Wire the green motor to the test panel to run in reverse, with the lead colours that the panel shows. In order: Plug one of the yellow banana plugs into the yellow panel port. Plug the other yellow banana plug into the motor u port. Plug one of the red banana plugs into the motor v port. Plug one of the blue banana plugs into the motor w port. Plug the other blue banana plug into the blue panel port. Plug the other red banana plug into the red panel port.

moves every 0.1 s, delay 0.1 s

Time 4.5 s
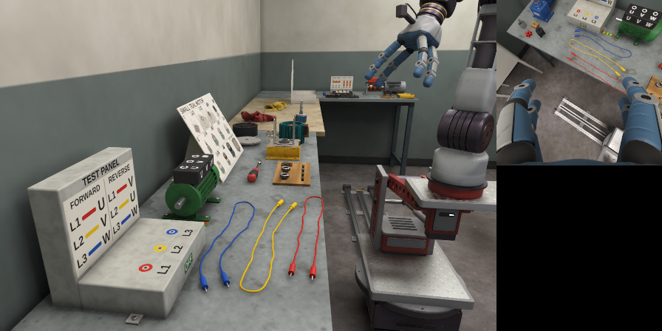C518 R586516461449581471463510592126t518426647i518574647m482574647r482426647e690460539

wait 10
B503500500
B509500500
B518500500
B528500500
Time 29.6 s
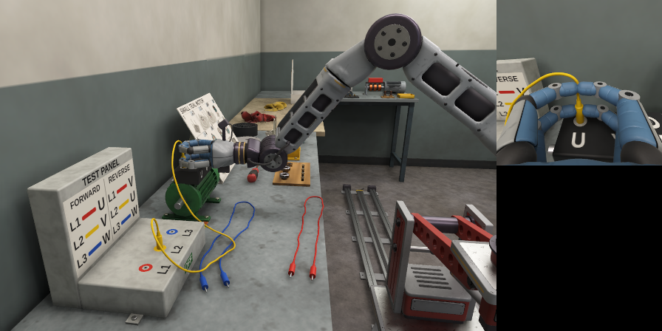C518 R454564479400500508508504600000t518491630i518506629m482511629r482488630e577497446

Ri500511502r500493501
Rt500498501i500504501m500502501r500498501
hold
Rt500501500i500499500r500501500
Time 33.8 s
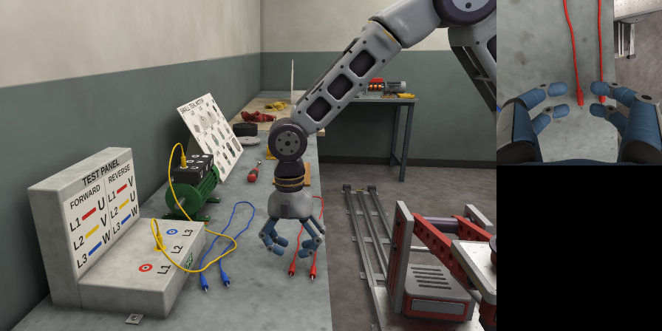C518 R524604418508600497594492466030t519477631i518523631m482523631r482477631e589479416

R500500500
hold
hold
hold
R500506501500497500500t500506500i500496500m500496500r500504500
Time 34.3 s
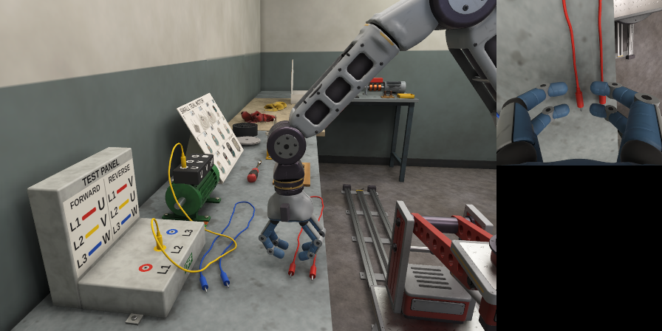C518 R524605418508600497594491466030t519477631i518523631m482523631r482477631e588479416

R500513503500493500500t500507500i500495500m500495500r500506500
R499516503500493500500i500495500m500495500
R500515502500496500500i500495500m500495500r500506500
R500511501500498500500t500502500i500495500m500495500r500506500
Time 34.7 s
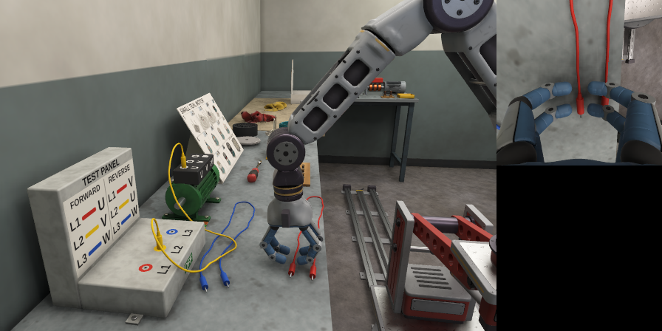C518 R524610419508600498596491473018t519484631i518518631m482518631r482482631e585482416

R500506500i500495500m500495500r500506500
R500503500t500503500i500495500m500495500r500506500
R500502500t500503500i500495500m500495500r500506500
Rt500504500i500495500m500500499r500500499
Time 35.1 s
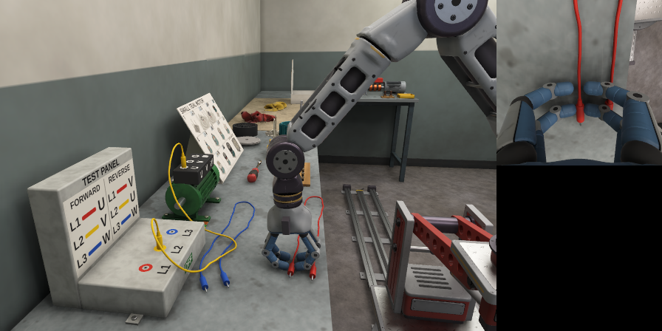C518 R524612419508600498596491474011t519486631i518513631m482514631r482488631e584482416

Rt500504500i500495500m500500499r500500499
Rt500504500i500495500
Rt500504500i500495500
Rt500504500i500495500
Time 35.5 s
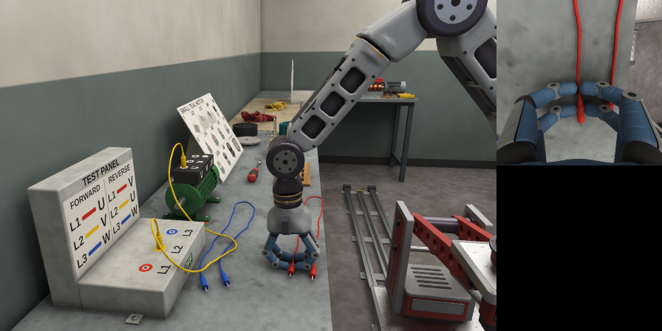C518 R524613419508600498596491474001t519491631i518508631m482514631r482488631e584483416

Rt500505499i500494499
Rt500502499i500498499
Rt500508494i500487491m500488494r500512493
Rt500514488i500477482m500478486r500522485
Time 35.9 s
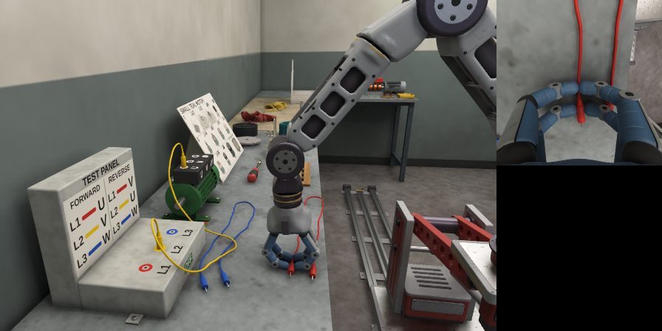C518 R524612419508600498596492474000t519492632i518507632m482514631r482488631e584482416

Rt500519484i500471475m500473480r500527479
hold
Rr500526480
hold
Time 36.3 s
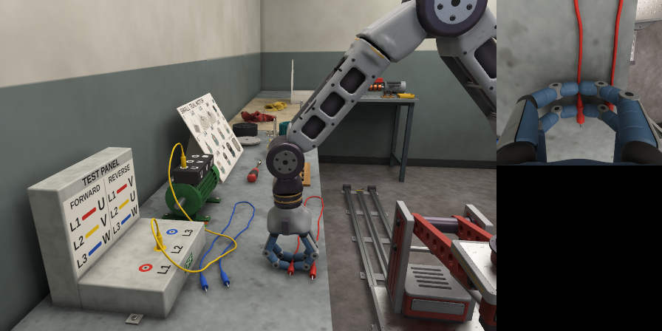C518 R524613419508600498596491474000t519493631i518506631m482511629r482490630e584483416

hold
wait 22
R500498500
R500494501500500501500
R498486502500501503500
